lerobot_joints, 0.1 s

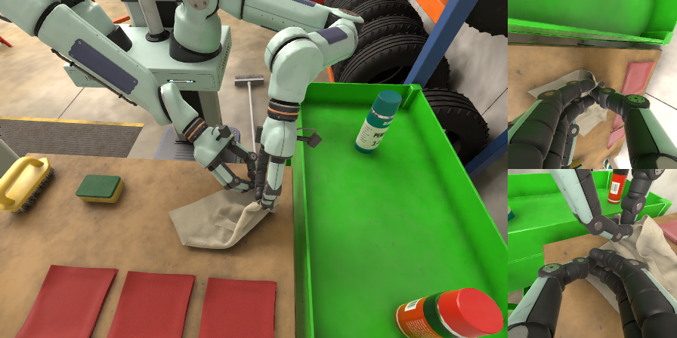R joints -29 75 19 95 12 -28 51, 527 397 829, 35 74 -57, 91 -42 0, 0, tips 0 -4 174, 15 4 177, -15 4 176. L joints 83 82 99 116 103 -91 64, 592 431 875, 48 -12 -87, 88 13 47, 0, tips 0 10 176, 15 -7 178, -15 -6 178. Torso joints 496. Camera 872 433 1345, -60 -6 -80, -8 100 -2
{"right_j1.pos": -28.9, "right_j2.pos": 74.6, "right_j3.pos": 18.8, "right_j4.pos": 95.1, "right_j5.pos": 11.9, "right_j6.pos": -27.7, "right_j7.pos": 51.1, "right_grip.pos": 0, "right_thumb_x.pos": 0.0, "right_thumb_y.pos": -3.7, "right_thumb_z.pos": 174.0, "right_index_x.pos": 15.2, "right_index_y.pos": 3.7, "right_index_z.pos": 176.5, "right_middle_x.pos": -15.2, "right_middle_y.pos": 3.6, "right_middle_z.pos": 176.2, "left_j1.pos": 83.0, "left_j2.pos": 81.9, "left_j3.pos": 98.7, "left_j4.pos": 116.4, "left_j5.pos": 102.7, "left_j6.pos": -91.4, "left_j7.pos": 64.3, "left_grip.pos": 0, "left_thumb_x.pos": 0.0, "left_thumb_y.pos": 9.7, "left_thumb_z.pos": 176.1, "left_index_x.pos": 15.2, "left_index_y.pos": -6.9, "left_index_z.pos": 177.6, "left_middle_x.pos": -15.2, "left_middle_y.pos": -5.6, "left_middle_z.pos": 177.7, "t1.pos": 496.2}

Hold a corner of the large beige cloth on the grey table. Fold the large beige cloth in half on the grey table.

{"right_j1.pos": -29.0, "right_j2.pos": 74.9, "right_j3.pos": 18.7, "right_j4.pos": 95.0, "right_j5.pos": 11.9, "right_j6.pos": -27.4, "right_j7.pos": 51.1, "right_grip.pos": 0, "right_thumb_x.pos": 0.0, "right_thumb_y.pos": 18.7, "right_thumb_z.pos": 160.3, "right_index_x.pos": 15.2, "right_index_y.pos": -14.8, "right_index_z.pos": 166.3, "right_middle_x.pos": -15.2, "right_middle_y.pos": -15.1, "right_middle_z.pos": 166.8, "left_j1.pos": 83.4, "left_j2.pos": 82.7, "left_j3.pos": 98.6, "left_j4.pos": 117.0, "left_j5.pos": 101.6, "left_j6.pos": -91.1, "left_j7.pos": 63.8, "left_grip.pos": 0, "left_thumb_x.pos": 0.0, "left_thumb_y.pos": -18.3, "left_thumb_z.pos": 159.7, "left_index_x.pos": 15.2, "left_index_y.pos": 14.4, "left_index_z.pos": 166.4, "left_middle_x.pos": -15.2, "left_middle_y.pos": 16.4, "left_middle_z.pos": 166.2, "t1.pos": 496.3}
